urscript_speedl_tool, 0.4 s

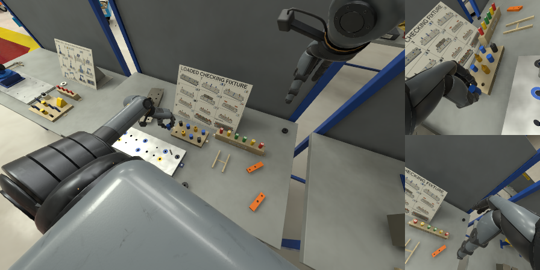R 242 242 315, 0 100 0, 55 0 83, 96, tips 17 -13 122, 29 106 124, 6 107 125, -18 107 121. L -193 645 487, 0 100 0, -91 0 -42, 13, tips 16 -32 123, 25 -64 125, 6 -61 123, -13 -41 59. Base. Camera 729, 0 83 55, 100 0 0

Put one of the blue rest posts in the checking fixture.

speedl(in_tool([0.001, 0.001, 0.000, 0.00, 0.00, 0.00]), a=5) # right
rq_move(0) # right
set_thumb([0.000, 0.000, 0.000]) # right
set_index([0.000, 0.000, 0.000]) # right
set_middle([0.000, 0.000, 0.000]) # right
set_ring([0.000, 0.000, 0.000]) # right
speedl(in_tool([-0.087, 0.214, -0.022, 0.00, 0.00, 0.00]), a=5) # left
rq_move(254) # left
set_thumb([0.000, 0.000, 0.000]) # left
set_index([0.000, 0.000, 0.000]) # left
set_middle([0.000, 0.000, 0.000]) # left
set_ring([0.000, -0.003, -0.005]) # left
set_base([0.000, 0.000, 0.000])
